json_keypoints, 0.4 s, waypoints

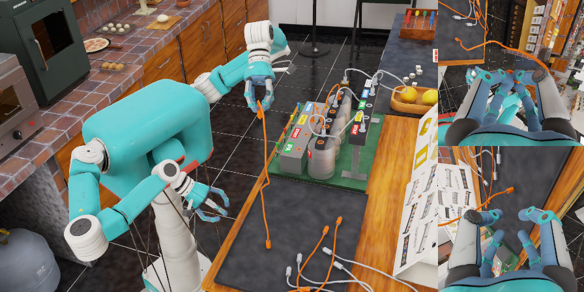R 425 -69 167, 59 41 -70, -81 31 -50, 37, tips 0 -25 123, 24 0 123, 0 25 123, -25 0 123. L 498 58 501, 45 -57 -69, 84 2 54, 2, tips 0 12 121, 6 0 118, 0 -3 118, -14 0 123. Base. Camera 1184 -695 1138, -61 53 -59, 71 70 -11
{"right": {"points": [354.0, -117.4, 250.8, 447.8, -77.7, 181.2, 401.9, -59.9, 152.8], "thumb": [0.0, -25.1, 123.2], "index": [24.2, 0.0, 122.9], "middle": [0.0, 25.2, 123.1], "ring": [-24.6, 0.0, 123.3]}, "left": {"points": [444.6, 125.8, 583.7, 507.6, 58.0, 506.6, 489.4, 57.6, 495.1], "thumb": [0.0, 11.7, 121.3], "index": [5.6, 0.0, 118.2], "middle": [0.0, -3.2, 117.5], "ring": [-14.4, 0.0, 122.8]}, "base": [0.0, 0.0, 0.000]}

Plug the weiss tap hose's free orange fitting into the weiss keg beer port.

{"right": {"points": [354.0, -117.4, 250.8, 447.7, -77.6, 181.2, 401.9, -59.9, 152.8], "thumb": [0.0, -25.2, 123.1], "index": [24.4, 0.0, 123.0], "middle": [0.0, 24.9, 123.0], "ring": [-24.5, 0.0, 123.3]}, "left": {"points": [444.5, 125.9, 583.8, 506.8, 58.0, 506.3, 490.0, 57.7, 495.6], "thumb": [0.0, -11.3, 105.2], "index": [-20.5, 0.0, 96.0], "middle": [0.0, 19.9, 96.4], "ring": [22.8, 0.0, 91.7]}}
